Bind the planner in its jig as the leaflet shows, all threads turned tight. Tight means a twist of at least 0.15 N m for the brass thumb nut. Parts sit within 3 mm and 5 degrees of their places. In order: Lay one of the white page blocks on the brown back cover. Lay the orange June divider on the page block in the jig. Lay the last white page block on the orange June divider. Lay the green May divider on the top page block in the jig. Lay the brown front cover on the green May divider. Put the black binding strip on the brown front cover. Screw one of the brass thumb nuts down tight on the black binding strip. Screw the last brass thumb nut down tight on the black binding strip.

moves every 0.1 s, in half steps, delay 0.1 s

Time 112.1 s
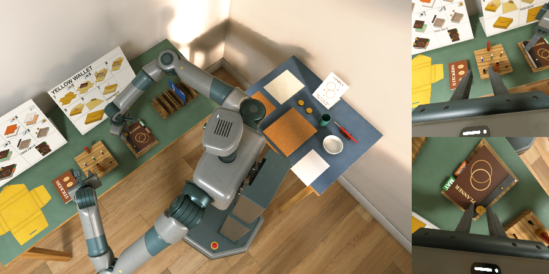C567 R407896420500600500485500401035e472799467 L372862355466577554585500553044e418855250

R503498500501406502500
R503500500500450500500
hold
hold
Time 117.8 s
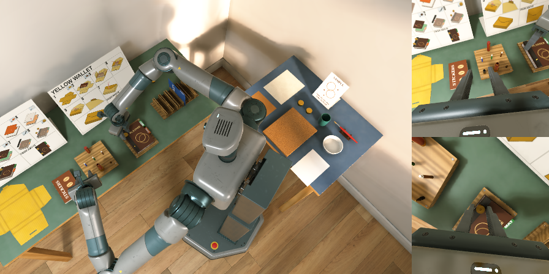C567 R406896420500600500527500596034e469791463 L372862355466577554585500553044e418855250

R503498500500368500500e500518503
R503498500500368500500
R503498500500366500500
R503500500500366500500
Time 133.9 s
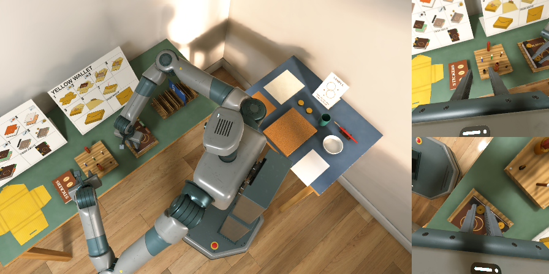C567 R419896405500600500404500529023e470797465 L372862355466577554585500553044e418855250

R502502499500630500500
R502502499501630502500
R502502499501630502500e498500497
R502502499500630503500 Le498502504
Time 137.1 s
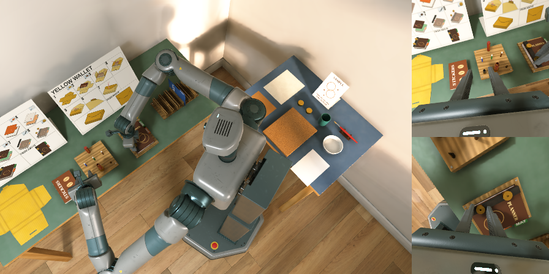C567 R419897405500600500485500599034e470796465 L372862355466577554585500553044e418855250

R503498500500360500500
R501498502500362500500
R501498502500362500500
R503498500500362500500
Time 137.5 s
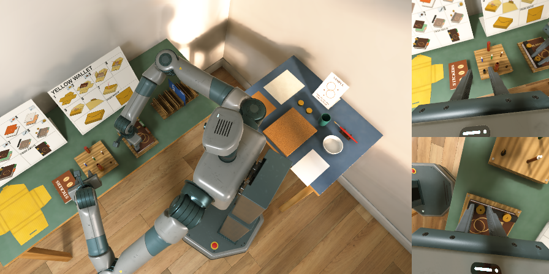C567 R419897405500600500417500556034e470797465 L372862355466577554585500553044e418855250

R503498500500360500500e498502497
R503498500500360500500
R503498500500362500500
R503498500500362500500
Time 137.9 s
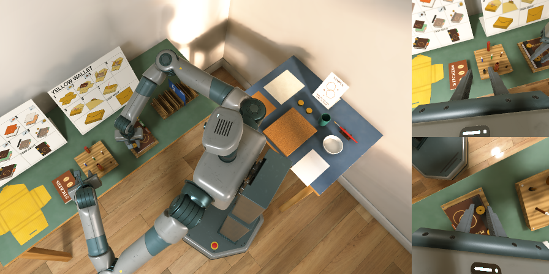C567 R419897405500600500403500477034e470797465 L372862355466577554585500553044e418855250

R503498500500362500500
R503498500500360500500
R503498500501360502500e496500495
R503498500501362502500
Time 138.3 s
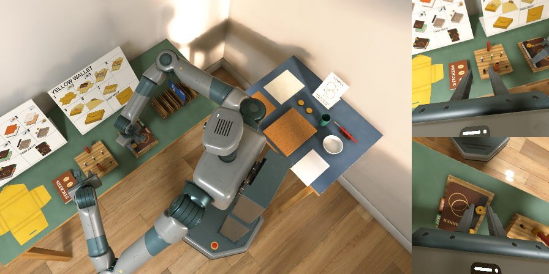C567 R419897405500600500450500413034e470798466 L372862355466577554585500553044e418855250

R503498500501362502500
R503498500502362499500
R503498500502368499500
R503498500500406500500
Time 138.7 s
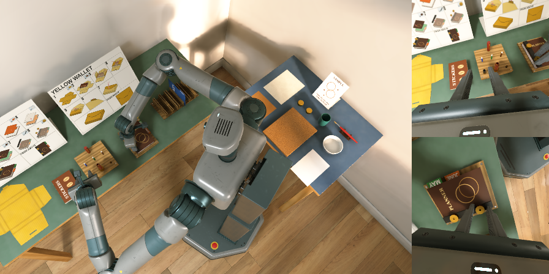C567 R419897405500600500529500404034e470798466 L372862355466577554585500553044e419855250

R503498500500450500500
hold
hold
hold
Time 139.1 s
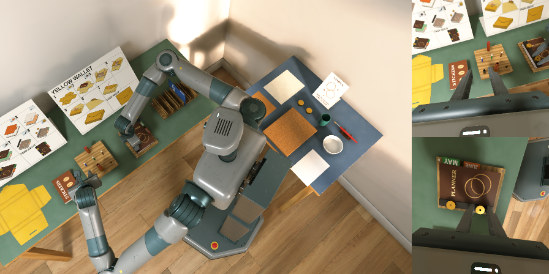C567 R419897405500600500565500424034e470798466 L372862355466577554585500553044e419855250

R502498499500500500466
hold
hold
hold
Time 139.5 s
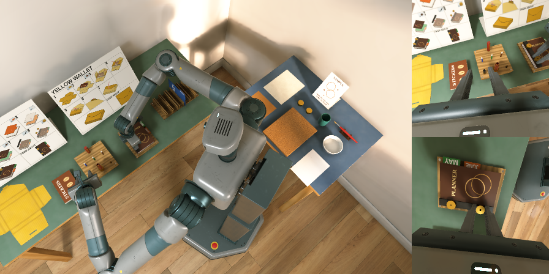C567 R419897405500600500565500424023e470798465 L372862355466577554585500553044e419855250

R503498500500508500500
R503498500498546501500
R503498500498590501500e499498498 Le498502501
R503498500498622501500
R503498500500634500500
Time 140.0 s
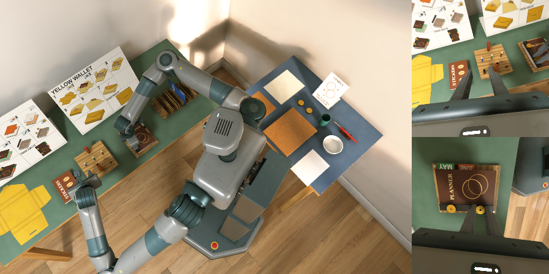C567 R419897405500600500547500412023e470798466 L372862355466577554585500553044e419855250

R503498500500638500500
R503498500500640500500
R503498500500640500500e498500497
R503498500500640500500
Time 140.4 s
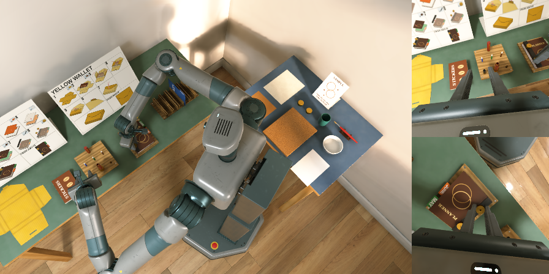C567 R419897405500600500469500405023e470798465 L372862355466577554585500553044e418854250

R503498500500638500500
R503498500500638500500e498498497 Le498502501
R502498499500638500500
R502498499500640500500
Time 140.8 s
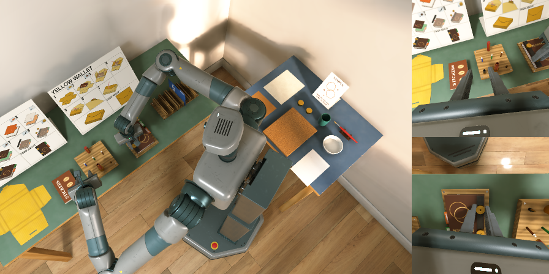C567 R419897405500600500410500457023e470797465 L372862355466577554585500553044e419854250

R502498499501640502500
R503498500500640503500
R503498500500638503500e499500498
R503498500498638501500
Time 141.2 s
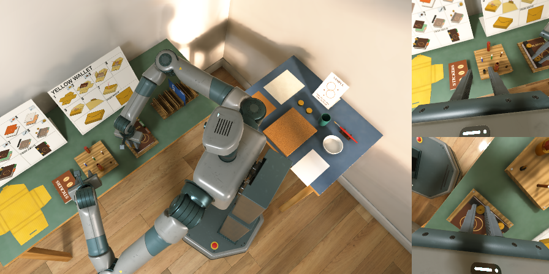C567 R419897405500600500407500537023e470797465 L372862355466577554585500553044e418854250

R503498500498638501500
R502498499500640500500e496500495
R502498499500640500500 Le498508507
R502498499500640500500e496496495
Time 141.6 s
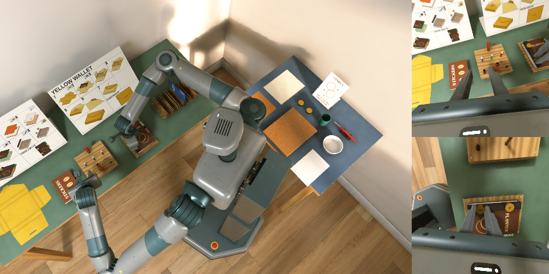C567 R419897405500600500454500589023e470797465 L372862355466577554585500553044e418854250

R502498499501638502500 Le496508505
R503498500501638502500e498496497
R503498500501638502500 Le494508505
R503498500498640501500e498496497
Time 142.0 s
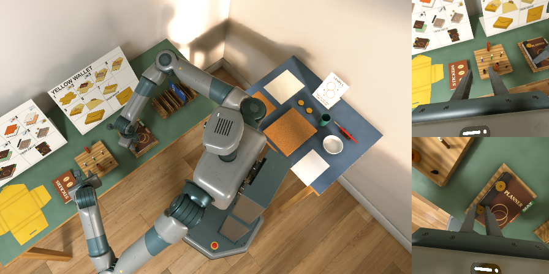C567 R419897405500600500543500590023e470796465 L372862355466577554585500553044e419855250

R503498500498640501500
R503498500498640501500
R502498499500638500500e498496494
R502498499500632500500
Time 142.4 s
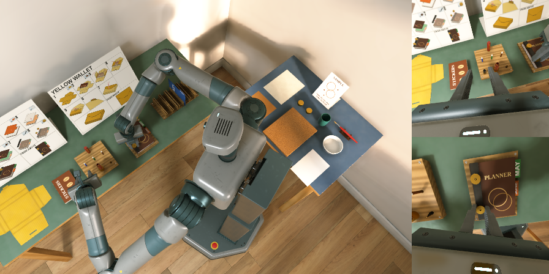C567 R419897405500600500596500529023e470796465 L372862355466577554585500553044e419854250

R502498499500594500500
R503498500500550500511
hold
hold
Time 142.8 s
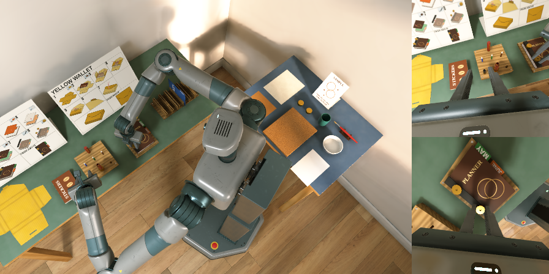C567 R419897405500600500595500470025e470795464 L372862355466577554585500553044e418856250

hold
R503498500500492500500
R503498500500454500500
R503498500500410500500
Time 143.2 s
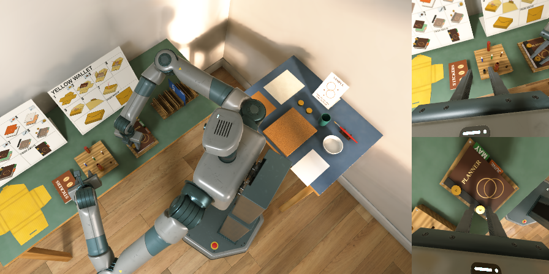C567 R419897405500600500596500471034e469795464 L372862355466577554585500553044e418856250

R503498500500378500500
R501498502500366500500e499504498
R503498500500362500500
R503498500498360501500
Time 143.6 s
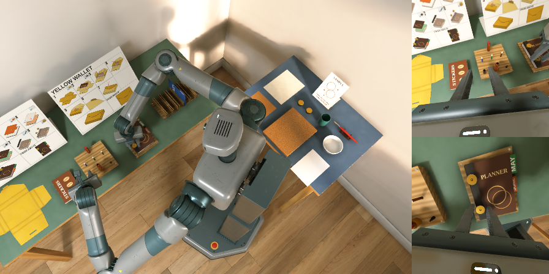C567 R419897405500600500596500529034e470796464 L372862355466577554585500553044e418856250

R503498500498360501500
R503498500500362500500e499504498
R503498500500362500500
R502498499500362500500
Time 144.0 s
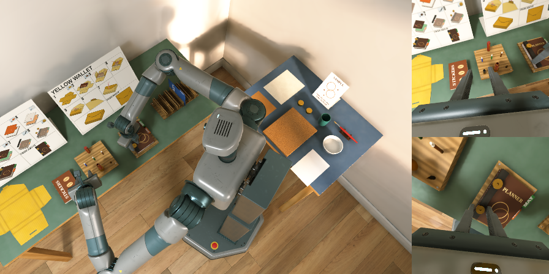C567 R419897405500600500535500594034e470796465 L372862355466577554585500553044e418856250

R502498499500360500500
R503498500500360500500e500500500
R503498500500362500500
R503498500500362500500
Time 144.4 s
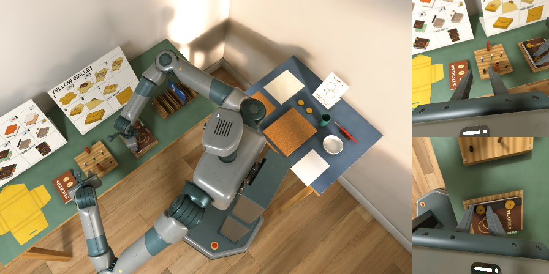C567 R419897405500600500465500593034e470797465 L372862355466577554585500553044e418855250

R503498500500362500500
R503498500500360500500
R501498502500360500500
R503498500500362500500e499502498
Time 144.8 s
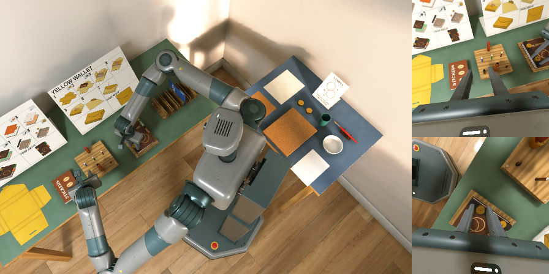C567 R419897405500600500404500528034e470797465 L372862355466577554585500553044e418855250

R503498500500362500500
R503496500500362500500
R503498500500360500500
R501498502500360500500
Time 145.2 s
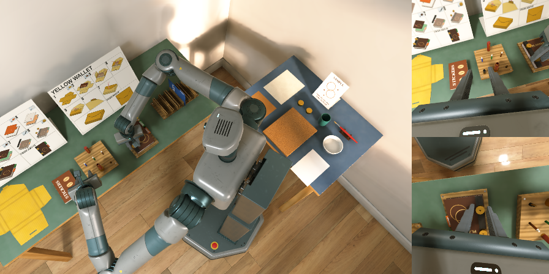C567 R419896404500600500414500449034e470797465 L372862355466577554585500553044e418855250

R501498502500362500500e496502495
R503498500500362500500
R503496500500362500500
R503498500500360500500
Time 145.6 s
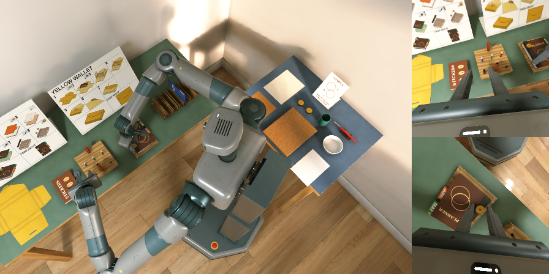C567 R419896405500600500478500402034e470797465 L372862355466577554585500553044e418855250

R503498500501360502500
R503498500501368502500
R503498500500406500500
hold
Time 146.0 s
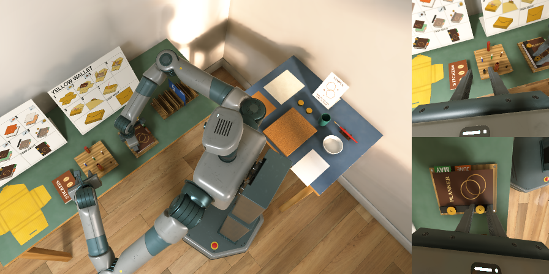C567 R419896405500600500555500416034e470798466 L372862355466577554585500553044e418855250

R503498500500484500500
hold
hold
hold
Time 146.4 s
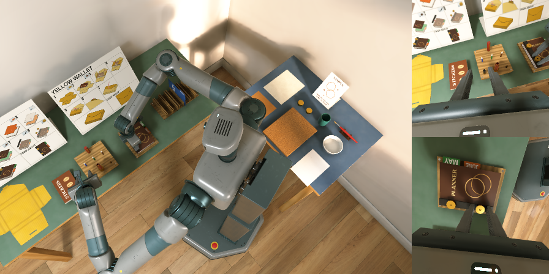C567 R419896405500600500565500424034e470798466 L372862355466577554585500553044e418855250

hold
R503498500500500500466
hold
hold
hold
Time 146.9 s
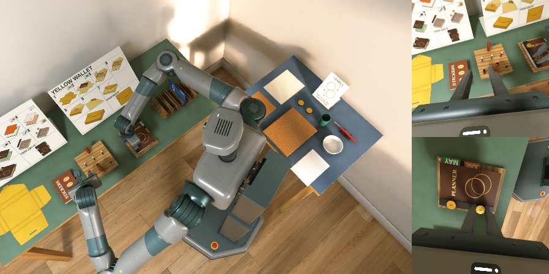C567 R419896405500600500565500424023e470798466 L372862355466577554585500553044e418855250

R503498500500508500500
R503498500500546500500e496498495
R503498500500590500500
R503498500500622500500
R503498500500634500500e496498495 Le498502501
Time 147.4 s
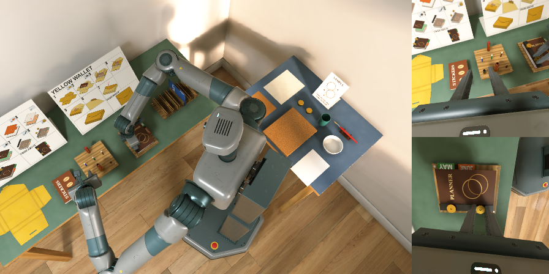C567 R419896405500600500547500412023e470798466 L372862355466577554585500553044e419854250

R503498500500638500500
R503498500500640500500
R503498500500640500500
R503498500500638500500
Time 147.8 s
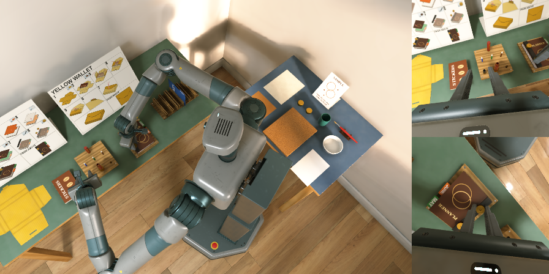C567 R419896405500600500469500405023e470797465 L372862355466577554585500553044e419854250

R503498500500638500500e498498497 Le498502501
R502498499500638500500
R502498499501640502500
R502498499501640502500
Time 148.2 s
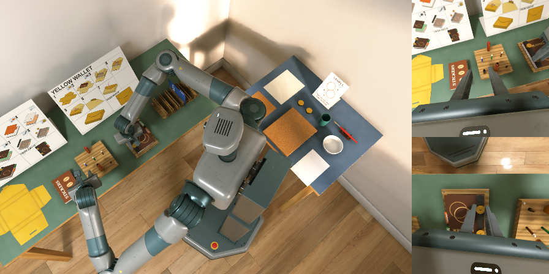C567 R419896405500600500414500448023e470797465 L372862355466577554585500553044e418854250

R502498499500640503500
R502498499498638501500e499500498
R502498499498638501500
R502498499498638501500
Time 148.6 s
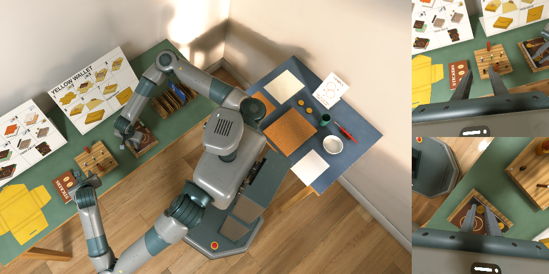C567 R419896405500600500407500537023e470797465 L372862355466577554585500553044e418854250

R502498499500640503500
R502498499500640503500e499500498
R502498499500640503500 Le495508506
R502498499500638500500e496494495
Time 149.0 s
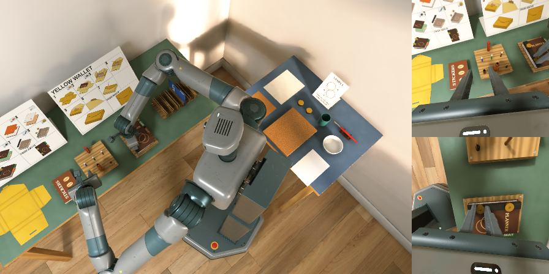C567 R419896405500600500464500593023e470797465 L372862355466577554585500553044e419854250

R503498500500638500500 Le496508505
R503498500500638500500e496496495
R502498499500640503500 Le495510506
R502498499498640501500e498498497
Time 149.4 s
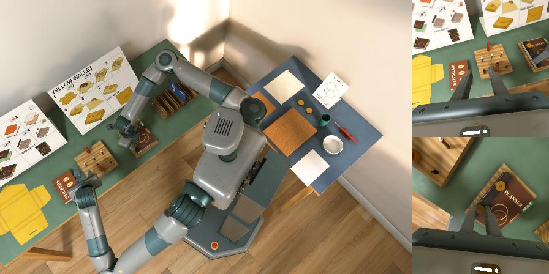C567 R419896405500600500543500590023e470796465 L372862355466577554585500553044e419855250

R502498499500640500500
R503498500498638501500
R503498500500638500500
R503498500500632500500e499496496
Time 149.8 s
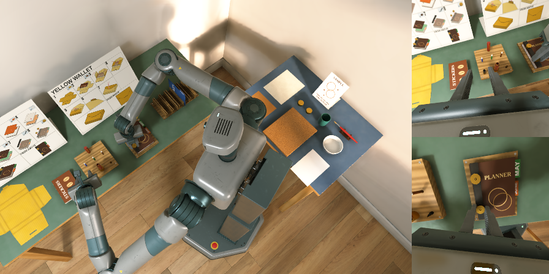C567 R419896405500600500596500530023e470795464 L372862355466577554585500553044e419855250

R503498500500594500500 Le494506505
R503498500500550500511
hold
hold
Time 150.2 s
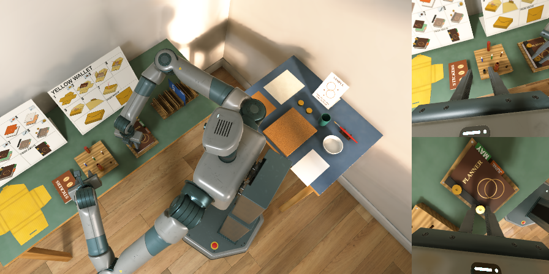C567 R419896405500600500596500472026e469794464 L372862355466577554585500553044e418855250

hold
R503498500500492500500
R503498500500454500500
R503498500500412500500
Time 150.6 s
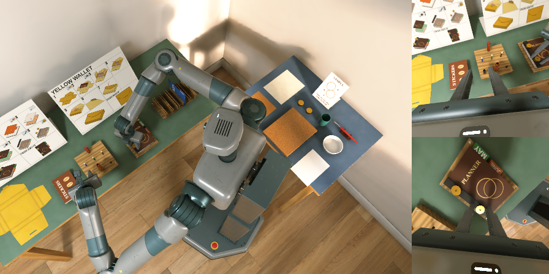C567 R419896405500600500595500469034e469794464 L372862355466577554585500553044e418855250

R503498500500378500500
R501498502500366500500
R503498500500362500500
R503498500500362500500
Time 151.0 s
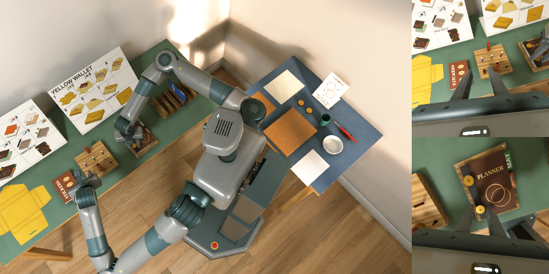C567 R419896405500600500598500519034e470795464 L372862355466577554585500553044e418855250

R503498500498360501500e501502502
R503498500498360501500
R503498500500360500500
R502498499500362500500
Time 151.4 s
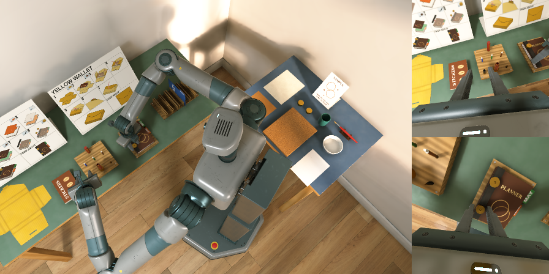C567 R419896405500600500553500585034e470796465 L372862355466577554585500553044e418855250

R502498499500362500500
R502498499500362500500
R503498500500360500500e499502498
R504498502500360500500
